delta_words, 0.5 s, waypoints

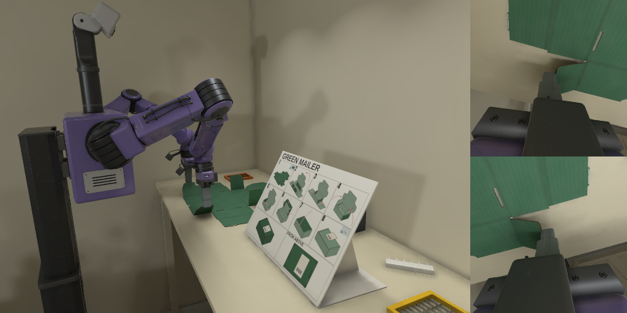R -121 413 1139, 5 99 -14, 32 -15 -94, 0. L -235 413 1471, -5 99 15, 32 16 -93, 0. Base. Camera 476, -1 21 98, 100 4 0

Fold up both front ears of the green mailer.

R right 10 down 36 near 26 tipaway 19 tipleft 6 L left 10 down 25 away 25 tipnear 16 tipright 5 B500500500
